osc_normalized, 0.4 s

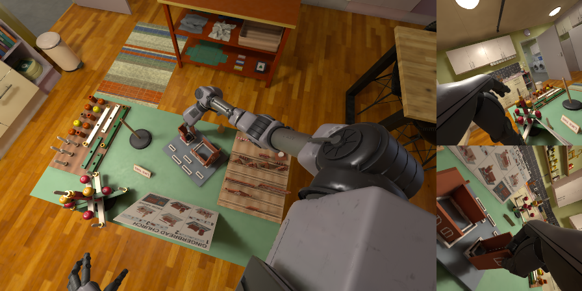R 552 -359 150, 41 -2 -91, 16 99 5, 1, tips 15 37 124, 21 53 126, 5 53 125, -12 43 56, -28 40 51. L 394 238 394, 50 -28 -82, -87 -9 -49, 96, tips 15 12 123, 26 -105 124, 5 -106 125, -16 -106 122, -40 -102 103. Base. Head -59 69. Camera 189 -48 1001, 19 -31 -93, -85 -52 0

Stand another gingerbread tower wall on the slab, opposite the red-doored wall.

[0.015, 0.043, -0.006, 0.012, 0.023, -0.014, 1.00, 0.000, 0.000, 0.000, 0.000, 0.000, 0.000, 0.000, 0.000, 0.000, 0.000, 0.000, 0.000, 0.000, 0.000, 0.000, 0.000, 0.000, 0.000, 0.000, 0.000, 0.000, -1.00, 0.000, 0.000, 0.000, 0.000, 0.000, 0.000, 0.000, 0.000, 0.000, 0.000, 0.000, 0.000, 0.000, 0.000, 0.000, 0.000, 0.000, 0.000, 0.000, 0.000]
